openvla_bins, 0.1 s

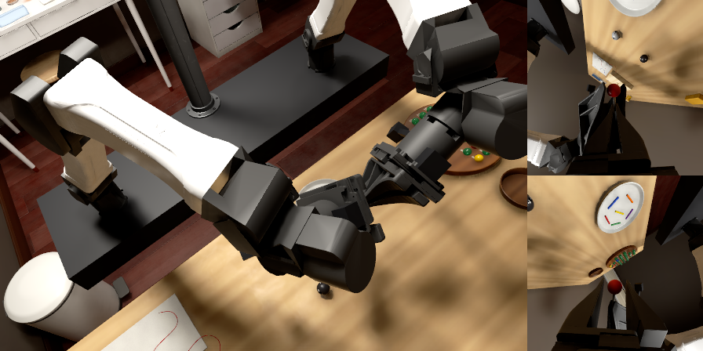R 115 53 537, 70 -20 69, -34 -94 7, 36. L 132 41 508, -63 75 19, 78 61 16, 3. Camera 1429, -17 -58 -79

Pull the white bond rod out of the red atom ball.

129 128 127 127 129 127 115 128 128 128 128 128 128 0
